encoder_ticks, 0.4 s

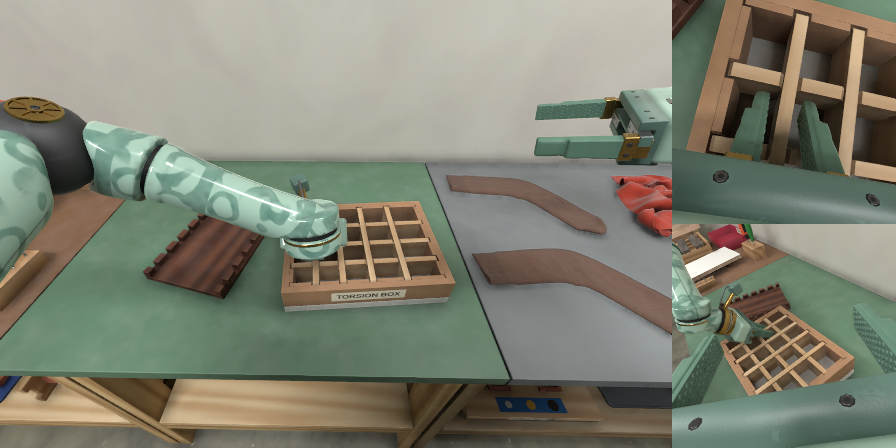R joints 71 50 -36 91 -79 74 -65, 583 -184 853, 28 93 -24, 96 -29 -1, 110. L joints 107 26 -118 108 -160 89 86, 576 138 591, 63 17 -76, 26 -97 0, 26. Torso joints 275. Base. Head 11 43. Camera 176 16 1015, 72 14 -68, 19 -98 0
2861,2613,1637,3081,1151,2891,1306,110,3268,2342,703,3281,224,3060,3024,26,275,0,0,2048,2175,2534

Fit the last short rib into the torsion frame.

2862,2614,1638,3083,1151,2890,1309,110,3334,2357,720,3318,280,3082,2992,33,274,0,0,2048,2174,2534
